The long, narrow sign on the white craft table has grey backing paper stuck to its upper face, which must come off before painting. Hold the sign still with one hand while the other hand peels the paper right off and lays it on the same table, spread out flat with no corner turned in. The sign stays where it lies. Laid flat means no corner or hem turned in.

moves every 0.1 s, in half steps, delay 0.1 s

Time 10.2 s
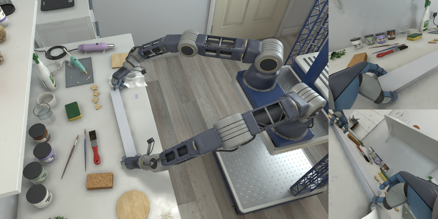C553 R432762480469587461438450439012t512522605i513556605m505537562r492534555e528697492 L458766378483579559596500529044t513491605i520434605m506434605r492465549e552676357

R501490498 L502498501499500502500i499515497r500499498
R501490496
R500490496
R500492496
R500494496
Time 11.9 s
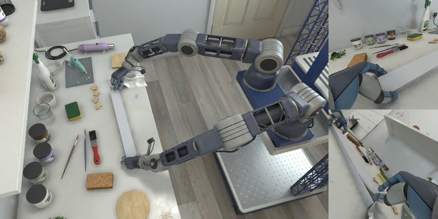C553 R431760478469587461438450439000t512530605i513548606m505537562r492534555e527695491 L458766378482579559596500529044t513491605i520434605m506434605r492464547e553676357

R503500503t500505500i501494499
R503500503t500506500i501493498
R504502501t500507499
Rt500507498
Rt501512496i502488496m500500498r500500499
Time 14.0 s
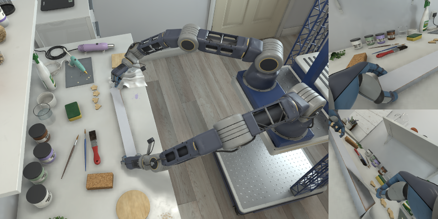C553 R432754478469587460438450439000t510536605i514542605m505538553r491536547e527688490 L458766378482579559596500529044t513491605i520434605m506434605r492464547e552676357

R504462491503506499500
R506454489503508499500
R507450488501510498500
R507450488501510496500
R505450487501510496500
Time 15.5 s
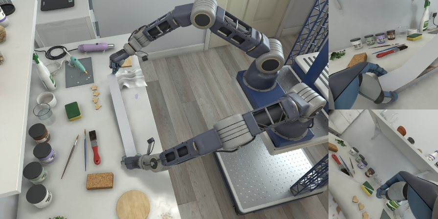C553 R436719469464589473422455457000t509536605i514542605m505538553r491536547e539646477 L458766378482579559596500529044t513491605i520434605m506434605r492464547e552676357

R516450491500512500500
R516452491500512500500
R517454494500510500500
R522458498500508500500
R528466504500506500500
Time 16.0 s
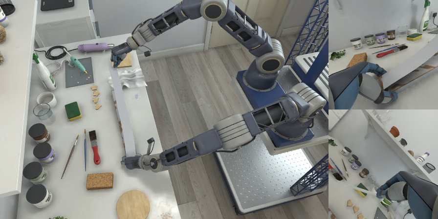C553 R440706467461589477417455466000t508537605i514541605m505538553r491536547e547634473 L458766378482579559596500529044t513491605i520434605m506434605r492464547e552676357

R534472513
R534480517
R529486513
R522488510
R512492507
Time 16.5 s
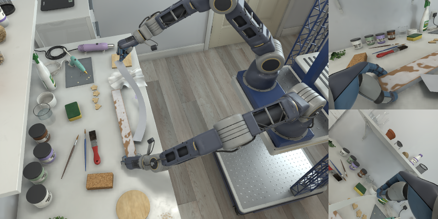C553 R448700469460589478416455469000t508537605i514541605m505538553r491536547e554627473 L458766378482579559596500529044t513491605i520434605m506434605r492464547e552676357

R506496502
hold
hold
hold
hold
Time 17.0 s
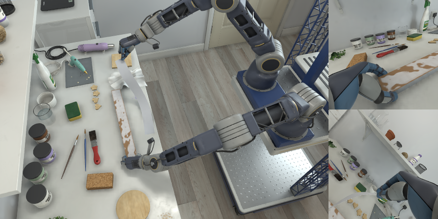C553 R449699470460589478416455469000t508537605i514541605m505538553r491536547e555626474 L458766378482579559596500529044t513491605i520434605m506434605r492464547e552676357

R502500501
hold
hold
hold
hold
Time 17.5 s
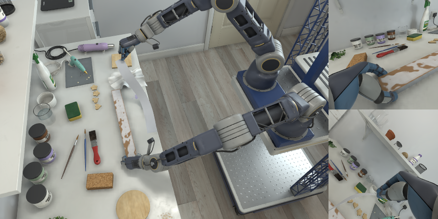C553 R449699470460589478416455469000t508537605i514541605m505538553r491536547e555626474 L458766378482579559596500529044t513491605i520434605m506434605r492464547e552676357

hold
hold
hold
R497504514502506501500i503486493
R490514526501512503500t506515495i503487494
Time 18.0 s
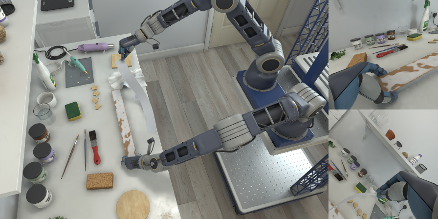C553 R449699470460589478416455469000t508537605i514540605m505538553r491536547e555626474 L458766378482579559596500529044t513491605i520434605m506434605r492464547e552676357

R483524540502516505500t505514496i502488495
R478530552504522506500t506513496i502489495
R480538554504522506500
R483544551504518506500t505514496i501489495
R487548553507514505500
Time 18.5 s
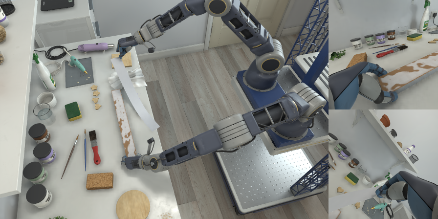C553 R444708483453588488414452483000t508539604i516535603m505538553r491536547e550631475 L458766378482579559596500529044t513491605i520434605m506434605r492464547e552676357

R489548547507512505500
R493540536505510504500i501494497
R497528525503508503500
R499512515t506499500i499507502m500498503r500499503
Rm500498505r500498505
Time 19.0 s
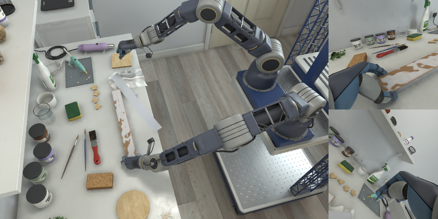C553 R441719494450586497414450489000t506538604i515535603m505539553r491536547e543639476 L458766378482579559596500529044t513491605i520434605m506434605r492464547e552676357

Ri499506502m500498506r500498506
Rt507503499i500501501m500499505
Rm500500501r500500501
Rt506502500i500501501r500501499
Rt505498501i500506502m501500500r500501500
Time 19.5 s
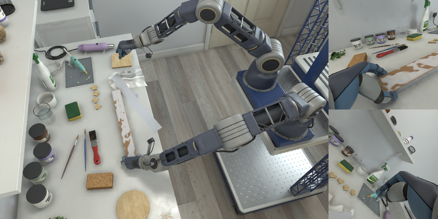C553 R441719494450586497414450489000t507539603i515537604m505537559r492534553e543639476 L458766378482579559596500529044t513491605i520434605m506434605r492464547e552676357

Rt505497501m500500502r500500501
Rr500499502
Rm500500502
Rt504498501r500500501
Rm500500501r500500501
Ri500506502
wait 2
Rt503498501i500505502
hold
Rt503497501i501505502
Rt503499500i501504501
Rt503502499i501501500m500500499r500500498
Rt502499500i500502501r500500499
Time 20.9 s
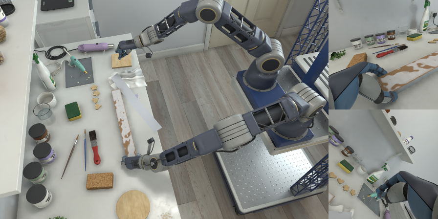C553 R441719494450586497414450489000t508538603i517539604m505536562r492534555e543639476 L458766378482579559596500529044t513491605i520434605m506434605r492464547e552676357

hold
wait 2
Rt503500500
Ri501502500
hold
hold
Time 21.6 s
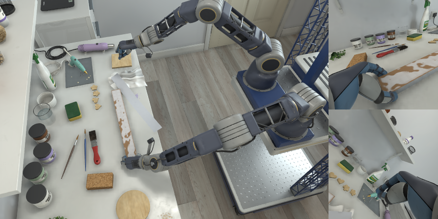C553 R441719494450586497414450489000t508538602i517539604m505537561r492534554e543639476 L458766378482579559596500529044t513491605i520434605m506434605r492464547e552676357

hold
hold
Rm500500499
hold
Rt502500500r500500499
hold
hold
Rt502501500
hold
Rr500501500
hold
Rt502500500
hold
hold
hold
Rt502501500
hold
hold
hold
Rt502500500
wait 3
Ri501503501
Rm500500499
hold
hold
R499506504504494501500i501503501
R497518507506488502500t502498501i501504502
R494532511509480504500t501492502i500510503m500500502r500499501
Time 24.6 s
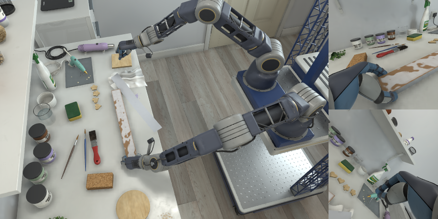C553 R440720494449586497415449485000t508537602i518538604m505537559r492534553e542640476 L458766378482579559596500529044t513491605i520434605m506434605r492464547e552676357

R491540512513474505500t501486501i499516502m500500503r500499502
R490546515516472504500t501486501i498516501
R490544515516472504500t502491500i498510500
R490544515513472505500
R488544515513472505500t502499500i499501499
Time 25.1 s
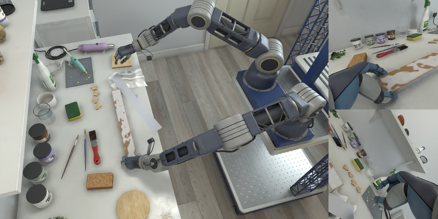C553 R437732498447585495424450458011t510523604i516556606m505536562r492533555e536652484 L458766378482579559596500529044t513491605i520434605m506434605r492464547e552676357

R489546517515472506500t501501500i499500499
R490544515515472506500i499499499
R490544515516472504500i498499500
R491544514514472503500
R491540512511476504500t501500501i498499500
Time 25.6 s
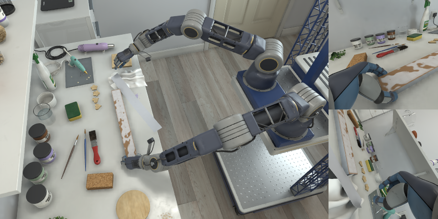C553 R433746502446584492441455433011t512523604i514556606m505537562r492533555e531670491 L458766378482579559596500529044t513491605i520434605m506434605r492464547e552676357

R492534510509482504500
R493530506506490502500i499500500
R495528502
R495522502
R497514501
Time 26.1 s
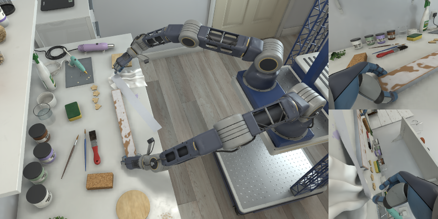C553 R431755504445583491450458424010t512523605i513555606m505537562r492533555e529686495 L458766378482579559596500529044t513491605i520434605m506434605r492464547e552676357

R500506500
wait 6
R502496501
hold
hold
hold
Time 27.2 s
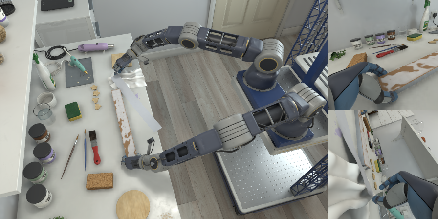C553 R430757504445583491450458424010t512523605i513555606m505537562r492533555e529688495 L458766378482579559596500529044t513491605i520434605m506434605r492464547e552676357

R501500498
R501504498
R502508501
R502510501
R498508499
R496504499
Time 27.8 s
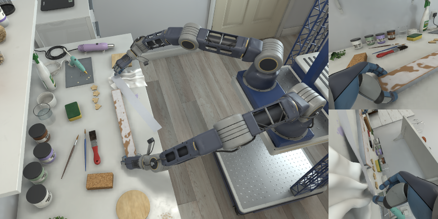C553 R430759504445583491450458424010t512523605i513555606m505537562r492533555e529690495 L458766378482579559596500529044t513491605i520434605m506434605r492464547e552676357

R498500499
R501500498
hold
R501498498
hold
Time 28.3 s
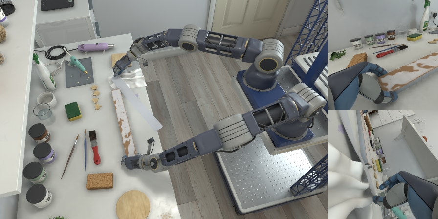C553 R429760504445583491450458424010t512523605i513555606m505537562r492533555e529693496 L458766378482579559596500529044t513491605i520434605m506434605r492464547e552676357

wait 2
R504502501
R503506503
R501506503
R500504500
R498502499
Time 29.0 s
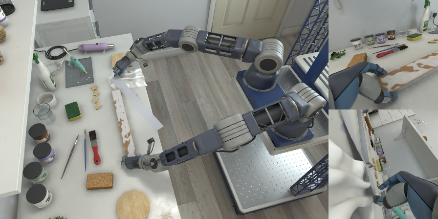C553 R429761504445583491450458424010t512523605i513555606m505536562r492533555e529694496 L458766378482579559596500529044t513491605i520434605m506434605r492464547e552676357

R496498499
R497496497
R497496497
R497494497
hold
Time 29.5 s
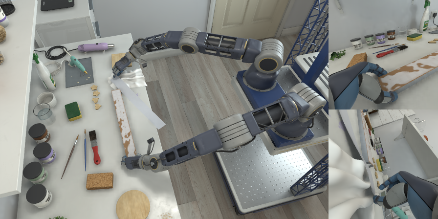C553 R428761503445583491450458424010t512523605i513555606m505537562r492533555e529696496 L458766378482579559596500529044t513491605i520434605m506434605r492464547e552676357

hold
R503496499
hold
hold
R504492501t500498500i500503500
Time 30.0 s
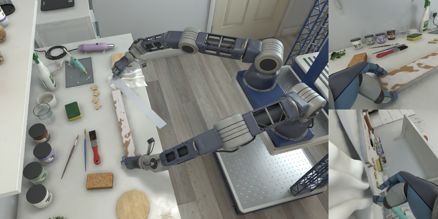C553 R427761503445583491450458424010t512523605i513555606m505536562r492533555e529696496 L458766378482579559596500529044t513491605i520434605m506434605r492464547e552676357

R507484503
R510476502t500498500
R513472499
R522472491497500501500
R537476482494500500500
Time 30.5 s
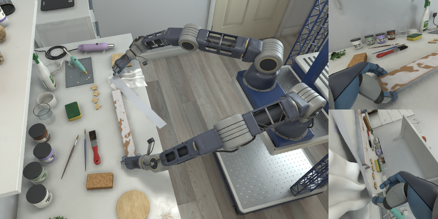C553 R429757503445583491450458424014t512521605i513558606m505537562r492533555e529690495 L458766378482579559596500529044t513491605i520434605m506434605r492464547e552676357

R559482462487502500500
R578486446485502501500
R585488438483500500500
R588490437484500498500
R587490439484502498500
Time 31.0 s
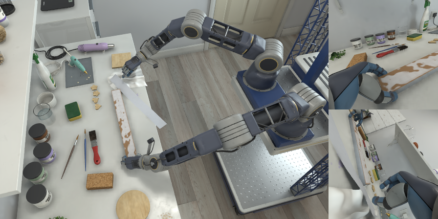C553 R446752492444581482449450430014t512521605i513558606m505537562r492533555e531668491 L458766378482579559596500529044t513491605i520434605m506434605r492464547e552676357

R585492438481502499500
R582498437481500499500
R580500436483500500500
R578504435483500500500
R574508434484500503500
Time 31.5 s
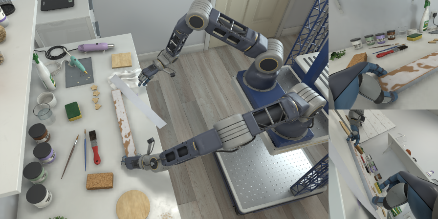C553 R469751474444577470448439440014t512521605i513558606m505537562r492533555e535657489 L458766378482579559596500529044t513491605i520434605m506434605r492464547e552676357

R570510434484500503500
R569514432484500503500e488518487
R569518432484500503500
R566520433486500503500
R564518432486500503500
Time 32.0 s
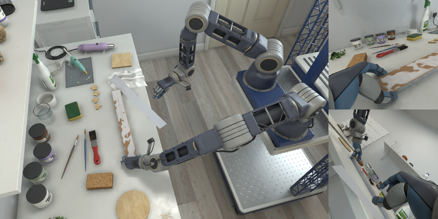C553 R488755455442571459449430451014t512521605i513558606m505537562r492533555e533659487 L458766378482579559596500529044t513491605i520434605m506434605r492464547e552676357

R561520435484500503500
R545528449489500502500
R526534461493498502500
R511538472
R501540481
